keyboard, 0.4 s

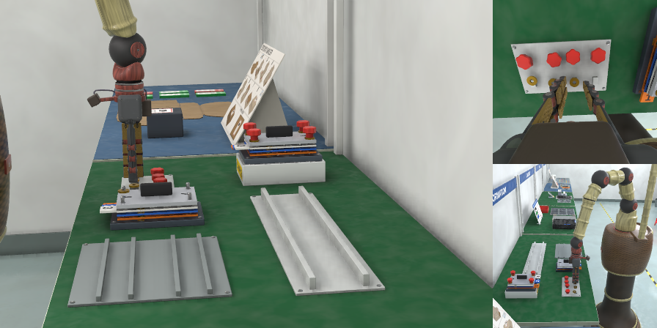R -268 426 1825, -1 100 0, 11 0 -99, 36. Base. Camera 1277, -1 22 97, 100 2 0

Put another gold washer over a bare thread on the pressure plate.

> d1 f14
